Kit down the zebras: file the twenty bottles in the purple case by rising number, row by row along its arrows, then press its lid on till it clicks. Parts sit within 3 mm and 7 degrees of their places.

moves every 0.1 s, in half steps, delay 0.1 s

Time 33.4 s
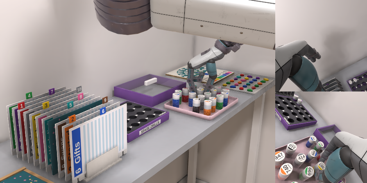C519 R560616592500600500402500521009t522535653i524576654m509554589e697537582 L478500519500600500581500442119t522514652i530370654m506370654e495511409

R493426498m500500496
R466438485m500500496e475480507
R435458471
R411480462499498498500t502516496m500500496
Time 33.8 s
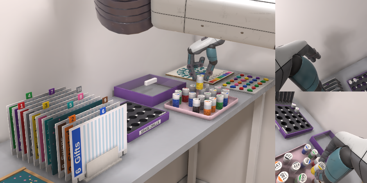C519 R557602591499600500402499521009t521536653i524576655m509554584e697533583 L478500519500600500581500442119t522514652i530370654m506370654e495511409

R401494457
R399500455500496500500m500501497
R398500453e401508503
R401500455e395504498
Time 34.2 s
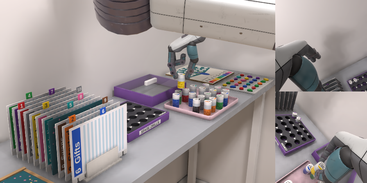C519 R538599582500600499402501519010t521536653i524576655m509555580e677535585 L477500519500600500581500442119t522514652i530370654m506370654e495511409

R400500453502498501500e398506493
R400502453e398510489
R399500455501496502500e399508484
R399500455e400506480
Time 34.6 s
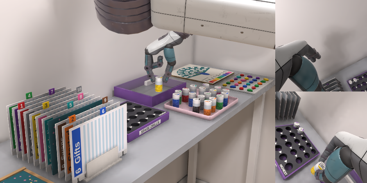C519 R516599573500600500402500518010t521536653i524576655m509555580e656537584 L478500519500600500581500442119t522514652i530370654m506370654e495511409

R399498455501498502500e398504474
R400500453e399506470
R401502455501498502500e400504465
R408514459
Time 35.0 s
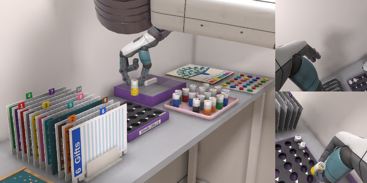C519 R498599565500600499401500516010t521536653i524576655m509555580e634538579 L478500519500600500581500442119t522514652i530370654m506370654e495511409

R421528465502498501500
R454550478
R484560494
R501542504501500502500
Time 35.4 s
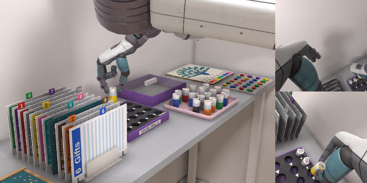C519 R479605556501600500401501515010t521536653i524576655m509555580e617541572 L477500519500600500581500442119t522514652i530370654m506370654e495511409

R505516503
hold
hold
R500506500
